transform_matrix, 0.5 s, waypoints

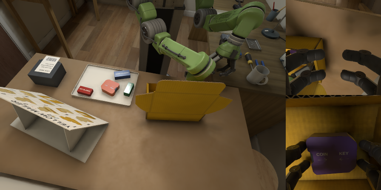R 547 48 28, 0 0 -100, 5 100 0, 85, tips 18 -51 147, 18 50 147, -18 50 147, -18 -50 146. L 442 198 131, 25 -18 -95, 9 98 -17, 24, tips 18 20 130, 18 -20 130, -18 -19 130, -18 20 131. Base. Camera 920 -183 642, -56 6 -82, 3 100 6
right matrix: -0.999 0.054 0.003 0.547 0.054 0.999 -0.001 0.048 -0.003 -0.001 -1.000 0.028; gripper: 0.085; thumb: 0.018 -0.051 0.147; index: 0.018 0.050 0.147; middle: -0.018 0.050 0.147; ring: -0.018 -0.050 0.146
left matrix: -0.965 0.091 0.247 0.442 0.045 0.982 -0.185 0.198 -0.260 -0.167 -0.951 0.131; gripper: 0.024; thumb: 0.018 0.020 0.130; index: 0.018 -0.020 0.130; middle: -0.018 -0.019 0.130; ring: -0.018 0.020 0.131
base: 0.000 0.000 0.000

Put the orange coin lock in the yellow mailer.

right matrix: -0.999 0.054 0.003 0.548 0.054 0.999 -0.001 0.047 -0.003 -0.001 -1.000 0.038
left matrix: -0.965 0.091 0.248 0.443 0.045 0.982 -0.184 0.198 -0.260 -0.166 -0.951 0.131; thumb: 0.018 0.019 0.130; ring: -0.018 0.021 0.131
